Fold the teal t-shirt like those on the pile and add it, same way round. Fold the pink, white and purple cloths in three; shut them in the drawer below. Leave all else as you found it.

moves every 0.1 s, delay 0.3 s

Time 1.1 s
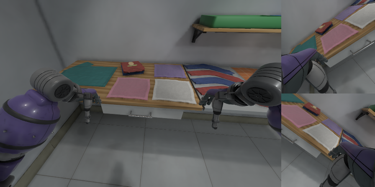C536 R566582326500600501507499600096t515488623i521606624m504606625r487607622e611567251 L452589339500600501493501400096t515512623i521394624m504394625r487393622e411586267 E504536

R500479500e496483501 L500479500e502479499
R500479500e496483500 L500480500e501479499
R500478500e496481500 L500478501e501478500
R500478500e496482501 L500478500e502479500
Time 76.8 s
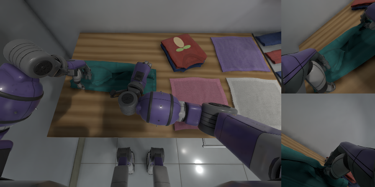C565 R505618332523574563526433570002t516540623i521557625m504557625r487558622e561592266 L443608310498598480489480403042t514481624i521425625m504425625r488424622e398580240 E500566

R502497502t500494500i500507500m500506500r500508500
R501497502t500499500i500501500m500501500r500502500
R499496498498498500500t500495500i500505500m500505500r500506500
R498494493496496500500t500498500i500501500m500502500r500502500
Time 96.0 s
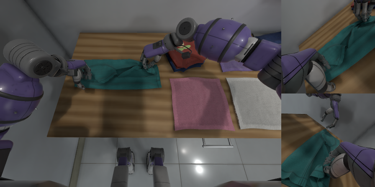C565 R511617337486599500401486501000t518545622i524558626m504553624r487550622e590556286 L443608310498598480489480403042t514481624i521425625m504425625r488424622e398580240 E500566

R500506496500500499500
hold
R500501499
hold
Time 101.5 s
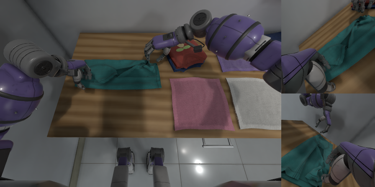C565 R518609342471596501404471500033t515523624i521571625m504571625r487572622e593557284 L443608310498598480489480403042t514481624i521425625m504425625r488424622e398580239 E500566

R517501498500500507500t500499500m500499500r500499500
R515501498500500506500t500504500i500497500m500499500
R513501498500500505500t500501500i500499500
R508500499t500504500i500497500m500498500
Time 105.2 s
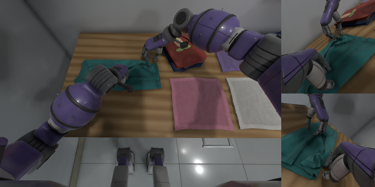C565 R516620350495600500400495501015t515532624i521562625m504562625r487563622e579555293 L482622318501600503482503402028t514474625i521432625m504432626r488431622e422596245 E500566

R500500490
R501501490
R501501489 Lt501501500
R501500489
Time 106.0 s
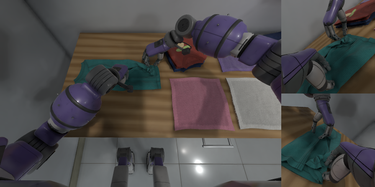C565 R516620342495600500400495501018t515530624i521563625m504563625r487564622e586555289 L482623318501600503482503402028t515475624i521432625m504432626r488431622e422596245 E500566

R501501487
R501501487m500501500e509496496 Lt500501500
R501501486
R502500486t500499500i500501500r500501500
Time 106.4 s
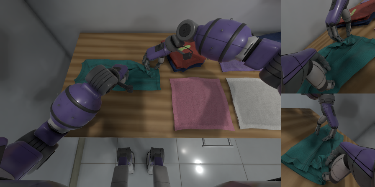C565 R517621337495600500400495501019t515530624i521564625m504564625r487565622e590555287 L482623318501600503482503402028t516475624i521432625m504432626r488431622e422596245 E500566

R502500485
R501500485m500501500 Lt500500501
R501500485
R501500487
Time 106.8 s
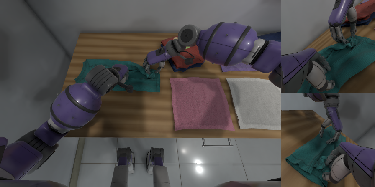C565 R517621331495600500400495501020t515529624i521564625m504565625r487565622e594554285 L482622318501600503482503402028t516475624i521432625m504432626r488431622e422596245 E500566

R501500490 Lt499500500
R502498492t500499500i500501500r500501500
R503495494
R504491495m500501500
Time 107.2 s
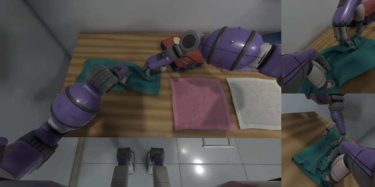C565 R518621325495600500400495501021t515529624i521565625m504566625r487566622e597553282 L482622318501600503482503402028t515474625i521432625m504432626r488431622e422596245 E500566

R505488496
R505486496t501499500
R505485497
R505485498t500499500i500501500r500501500 Lt500501499
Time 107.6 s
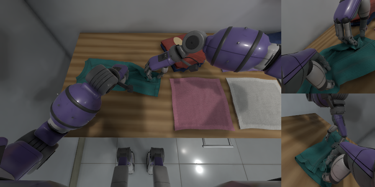C565 R519618322495600500400495501023t514528624i521566625m504566625r487566622e600552280 L482622318501600503482503402028t515474625i521432625m504432626r488431622e422596245 E500566

R505485499
R505487499e505490499
R502493499
R501498500 Lt500498500i500501500m500502499r500504500
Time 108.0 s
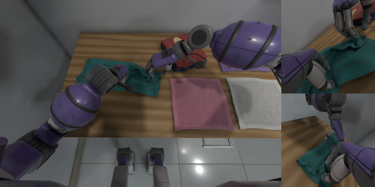C565 R521612321495600500400495501024t515527624i521566625m504567625r487567622e603549279 L482622318501600503482503402028t515475624i521432625m504432626r488431622e422596245 E500566

Lt501494499i500503499m500503499r500506500
Lt501489498i500505499m500504499
R500500500 Li500505499
Lt500495500i500503500r500502500
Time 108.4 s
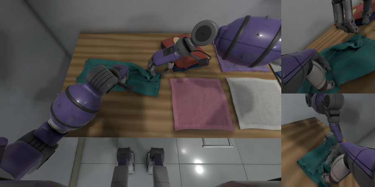C565 R522609321495600500400495501025t515527624i521567625m504567625r487567622e604547278 L482623318501600503482503402027t515474624i521432625m504433625r488433622e422596245 E500566

Lt500500501m500501500r500502500
Lt500503501i500499501m500501500r500503500
Lm500502501r500503500
hold
Lt500502501
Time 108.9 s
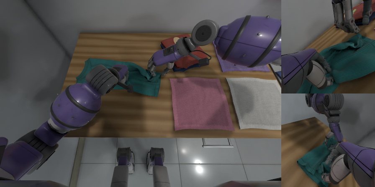C565 R522609321495600500400495501025t515527624i521567625m504567625r487567622e604547278 L482623318501600503482503402014t516466623i521437624m504436625r488438622e422596245 E500566

Lr500501500
R502499500t500499500i500501500m500501500r500501500 L500499500
R508496500500501501500 L500494500500501500500t500503500i500498500m500498499r500497500e496497505
R515493500500502501500t500498500i500502500m500502500r500502500 L500490501500502500500t499505500i500496500m500495499r500492500
R519492499500503501500i500501500r500501500 L500487501500502500500t500506500i500495500m500494500r500491500
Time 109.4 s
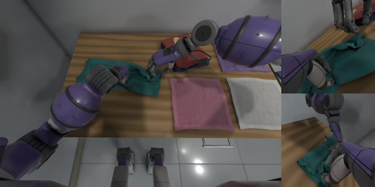C565 R522609321495600500400495501025t515527624i521567625m504567625r487567622e604547278 L482623318501600503482503402017t516469624i521436625m504437626r488441622e422596245 E500566

R520491498500503502500t500498500i500501500m500502500r500501500 L500487500500502500500r500492500
R522490498500503502500i500501500r500501500 L500486500500503500500m500497500
R523490499500504502500t500498500i500502500m500502500r500502500 L500485500500503500500m500498500
R524489499500504502500 L500486500500503500500m500499500
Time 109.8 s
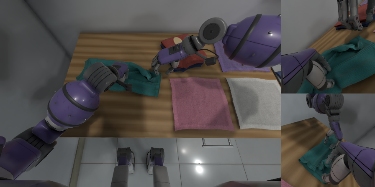C565 R527607321494600500400494503028t515525624i521569625m504568625r487569622e608545275 L482619318501600503480503402026t515474624i521433625m504433625r488434622e421595247 E500566

R523490498500504502500t500498500i500502500r500502500 L500487500500503500500t500501500i500499500r500499500
R523490498500504502500 L500488500500503500500
R523490499500504502500t500498500m500502500 L500489500500505500500m500499500
R522490499500504502500i500501500r500501500 L501492500500508501500
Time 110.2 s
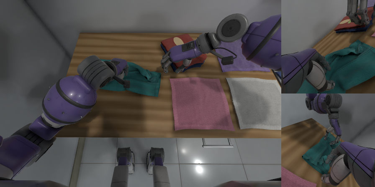C565 R537602320491600501401490509032t515523624i521570625m504570625r487571622e614543267 L482613318501600503476503403030t515476624i521431625m504430625r488430622e420593250 E500566

R521490498500504502500i500502500r500502500 L504493501500512501500t500501500i500499500
R518492498500504502500 L508495501499516501500
R517493498500505503500t501498500m500502500 L511495501499518501500r500499500
R514494498500505503500i500501500r500501500 L515496501499518501500
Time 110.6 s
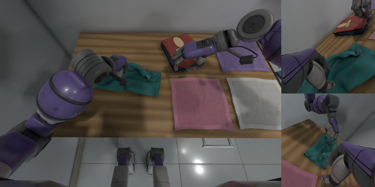C565 R546598320488599502402487514035t514522624i521572625m504572625r487572622e619540260 L482609318501600504468504405032t515476624i521430625m504429625r488429622e419592252 E500566

R512495497501504502500 L519496501499518501500t500501500m500499500
R510495498501503501500t500499500 L522495502499518500500
R509496498500502501500 L523496502499518500500i500499500r500499500
R508497498500502501500 L524497501500519501500
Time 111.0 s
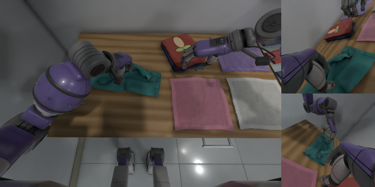C565 R553595319484599503404484521039t515520624i521573625m504574625r487574622e622538253 L487607319500600502447502415033t515477624i521429625m504429625r488428622e418589257 E500566

R507497497500502501500 L525497501500519501500t500501500m500499500
R506497497 L523498501499518501500
R505498498500501501500 L521499501499518501500i500499500
R504498499500501501500 L520499501499518500500
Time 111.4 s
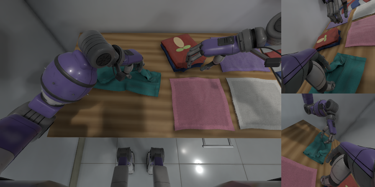C565 R557593318483598505405482524040t515519624i521574625m504574625r487575622e623536249 L496605319499600502426500433034t515478624i521428625m504428625r488428622e422587265 E500566

R503498499500501501500 L517499501499517500500
R503498498500501501500 L515500501500517501500
R502499498500501501500 L513502500500517501500
R501500498 L512504500499517500500
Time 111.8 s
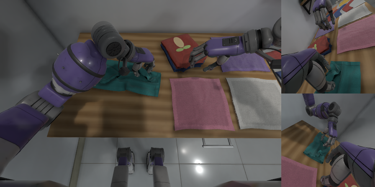C565 R559592317481598505405481526040t515519624i521574625m504574625r487575622e624535247 L505604319498600501411498455036t515478624i521427625m504427625r488427622e427584273 E500566

R500500499500501500500 L510505500499515500500
L510505500500514501500
L510505499500514501500
L508506499499514501500
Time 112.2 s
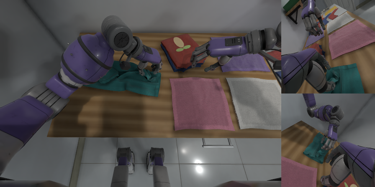C565 R560592316480598506406479527040t515519624i521574625m504574625r487575622e625534245 L511605319497600501402497478036t515478624i521427625m504427625r488427622e431582278 E500566

L507506499499513501500
L507506499500511501500
L506505500500510500500
L505506500499509500500
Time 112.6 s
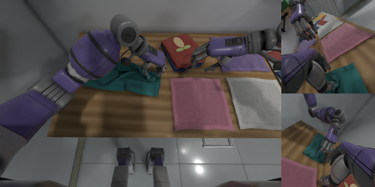C565 R560592316480598506406480528040t515519624i521574625m504574625r487575622e625534245 L515607319496600501400496499036t515478624i521427625m504427625r488427622e435580281 E500566

L504505500499508500500
hold
hold
hold
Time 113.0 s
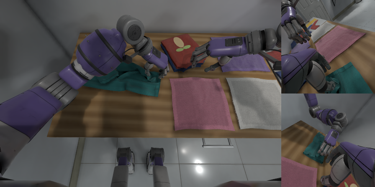C565 R560592316480598506406480528040t515519624i521574625m504574625r487575622e625534245 L517610319495600501401495514036t515478624i521427625m504427625r488427622e439579284 E500566

L500504500
L500508500
L500511499
L500512500
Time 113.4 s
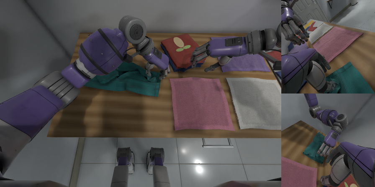C565 R560592316480598506406480528040t515519624i521574625m504574625r487575622e625534245 L518610319495600501402495518036t515478624i521427625m504427625r488427622e440578284 E500566

L500514500
L501515500
L500514500
L500513500
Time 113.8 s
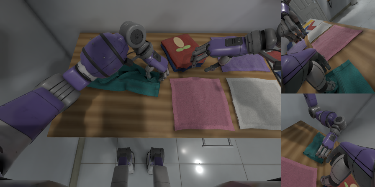C565 R560592316480598506406480528040t515519624i521574625m504574625r487575622e625534245 L518615319495600501402495518036t515478624i521427625m504427625r488427622e440580283 E500566

L500512500
L501510500
L500506500
hold
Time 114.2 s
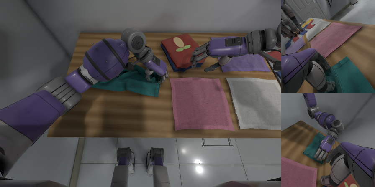C565 R560592316480598506406480528040t515519624i521574625m504574625r487575622e625534245 L518621319495600501402495518036t515478624i521427625m504427625r488427622e441581281 E500566

Lt500501500
Lt500501501
Lt500499500i500502500m500501500r500501500
L499501500t501493499i500504500m500502500r500505500
L498501500t502483496i500509498m500505499
L497501500t503473492i500514497m500508498r500504500
L497501500t502474491i499514496m500509497r500503500
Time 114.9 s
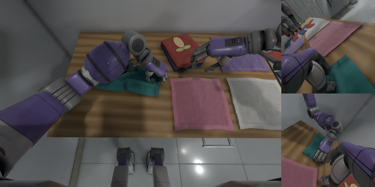C565 R560592316480598506406480528040t515519624i521574625m504574625r487575622e625534245 L518623319495600501402495518036t515478624i521428625m504428625r488427622e441582281 E500566

L498501501i499511497m500508498r500504500
L498501501t501490497r500505500
L498500501t501492498i500508499r500504500
L497500500m500505500r500504500
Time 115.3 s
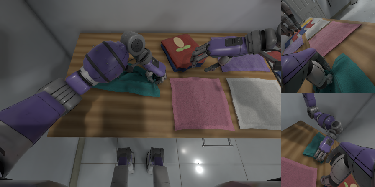C565 R560592316480598506406480528040t515519624i521574625m504574625r487575622e625534245 L517623319495600501402495518006t517458619i521439623m504435623r488433622e440582281 E500566

L497501500t501493498r500504500
Li500509497m501505499r500504500
L498501501t500492498i500508498
L497501501t500490496i500510497m500505498r500502500
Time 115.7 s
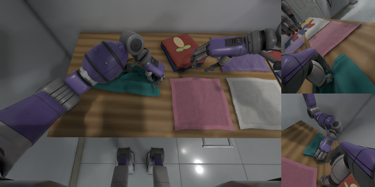C565 R560592316480598506406480528040t515519624i521574625m504574625r487575622e625534245 L517623319495600501402495518004t517458620i520439624m504438624r488438622e440582281 E500566

Lt501485494i500513496m500507498
L497502500t501483492i499514495m500508498r500502499
L497502500t502481491i499515494m501508497
L497502501t502480491i499516494m501509497r500502500
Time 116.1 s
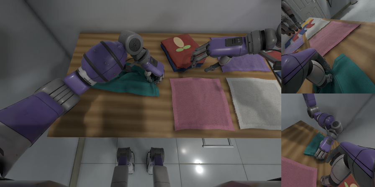C565 R560592316480598506406480528040t515519624i521574625m504574625r487575622e625534245 L516623320495600501402495518004t517458621i521439625m504439624r488442622e439582280 E500566

L497502501r500502500
L497502501t502479491
L497502500t502479490i499518493m500509496r500502500
L497502500t502478490r500502500
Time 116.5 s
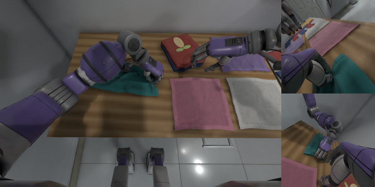C565 R560592316480598506406480528040t515519624i521574625m504574625r487575622e625534245 L515623320495600501402495518003t517458621i521440625m504440625r488443622e438582280 E500566

Lm500510496
hold
Lt502478489i500519493r500502500
hold
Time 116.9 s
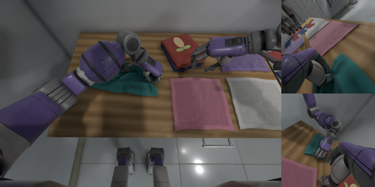C565 R560592316480598506406480528040t515519624i521574625m504574625r487575622e625534245 L514623320495600501402495518002t517457622i520439625m504441625r487445622e438582280 E500566

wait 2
L498500501t502477489m501510496
L496497501500500499500i500519493
L495494501
L496492501500500498500i500520492m500511495r500502499
L496490501500499497500t502476488
L495490501499499497500
